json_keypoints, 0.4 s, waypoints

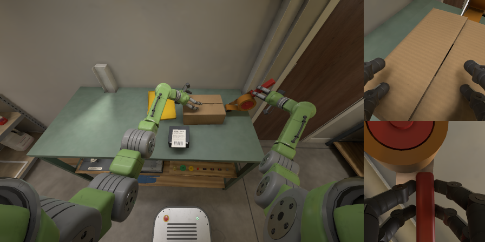R 730 -454 1069, 89 34 -30, -12 81 57, 16, tips 19 -15 147, 18 17 146, -18 15 146, -18 -17 146. L 738 -78 992, 41 -68 -61, -86 -51 -2, 100, tips 18 58 146, 18 -58 147, -18 -56 147, -18 58 147. Base. Head 0 52. Camera 106 -2 1587, 61 0 -79, 0 -100 0
{"right": {"points": [622.9, -495.3, 1104.3, 732.1, -468.7, 1058.6, 727.8, -439.8, 1079.0], "thumb": [18.6, -15.0, 146.5], "index": [18.4, 16.6, 146.1], "middle": [-18.4, 14.7, 145.6], "ring": [-18.4, -17.2, 145.8]}, "left": {"points": [689.0, 3.4, 1065.6, 686.5, -108.4, 991.6, 789.7, -47.9, 993.4], "thumb": [18.4, 57.8, 146.4], "index": [18.4, -57.8, 146.5], "middle": [-18.4, -56.3, 146.6], "ring": [-18.4, 58.2, 146.6]}, "base": [0.0, 0.0, 0.000], "head": [-0.001, 0.908]}

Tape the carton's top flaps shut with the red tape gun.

{"right": {"points": [624.5, -491.7, 1104.6, 732.7, -458.9, 1063.2, 730.2, -442.1, 1075.1], "thumb": [18.6, 10.2, 133.6], "index": [18.4, -17.4, 127.5], "middle": [-18.4, -16.2, 128.6], "ring": [-18.4, 15.4, 127.9]}, "left": {"points": [688.7, 2.9, 1055.2, 684.4, -108.6, 980.7, 788.2, -48.6, 981.4], "thumb": [18.4, 57.9, 146.3], "index": [18.4, -58.1, 146.4], "middle": [-18.4, -61.3, 146.7], "ring": [-18.4, 58.4, 146.5]}, "base": [-0.2, -0.1, 0.000], "head": [-0.004, 0.907]}
